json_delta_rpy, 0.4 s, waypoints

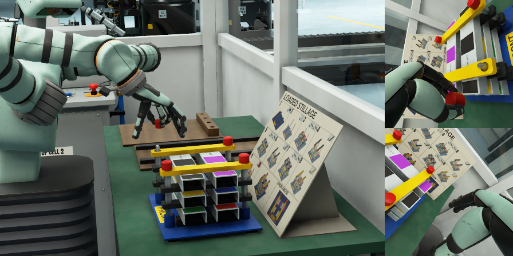R 335 -447 279, -1 0 -100, 100 0 -1, 81, tips 13 -10 103, 18 89 104, 3 90 105. L 371 -129 223, 24 25 -94, -70 72 1, 18, tips 12 -22 105, 18 -52 106, 3 -54 105. Base. Camera 191 -1790 648, 16 95 -26, 98 -17 -3

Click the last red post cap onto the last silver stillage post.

{"right": {"position": {"x": -0.4, "y": 0.2, "z": -0.1}}, "left": {"position": {"x": -12.6, "y": -62.7, "z": -9.7}, "rotation": {"roll": -0.7, "pitch": -0.1, "yaw": -2.2}, "grip": 0.04, "thumb": {"thumb_x": 1.0, "thumb_y": -16.0, "thumb_z": -5.0}, "index": {"index_x": -0.7, "index_y": 11.8, "index_z": -3.9}, "middle": {"middle_x": 0.3, "middle_y": 4.4, "middle_z": -1.6}}, "base": {"forward": 0.0, "left": 0.3, "turn_left": 0.0}}
